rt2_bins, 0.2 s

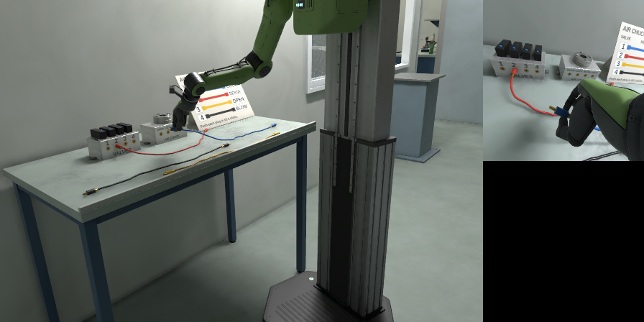R 387 -467 959, 31 3 -95, -18 -98 -9, 4, tips 17 33 106, 18 59 107, 6 45 63, -10 43 56. Base. Camera 956 961 1343, -49 -81 -32, -85 53 -4

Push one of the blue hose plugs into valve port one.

0 128 128 128 128 128 128 253 128 128 128 128 128 128 128 128 128 128 128 128 128 128 128
